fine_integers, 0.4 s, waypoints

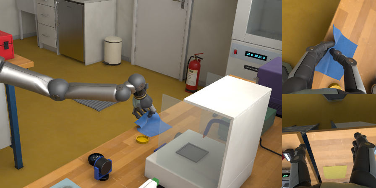R 545 -125 136, 0 0 -100, 0 100 0, 126, tips 0 -75 145, 23 74 147, 0 74 147, -23 74 147. L 567 778 51, -6 48 -87, 94 31 10, 0, tips 0 10 145, 23 4 144, 0 -7 149, -23 -21 145. Camera 1415 -359 802, -56 72 -41, 77 64 6
54461,-12542,13599,-25,-31398,33,12610,0,-7529,14510,2303,7362,14675,0,7362,14675,-2303,7362,14675,56743,77816,5147,-15833,-22502,-5257,0,0,1038,14547,2303,359,14448,0,-686,14862,-2303,-2123,14539

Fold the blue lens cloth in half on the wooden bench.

54481,-12583,13590,-29,-31415,14,12610,0,-7528,14510,2303,7360,14675,0,7360,14675,-2303,7360,14675,56475,77816,5078,-15824,-22500,-5238,0,0,-15,14086,2303,420,14424,0,376,14468,-2303,-2089,14529
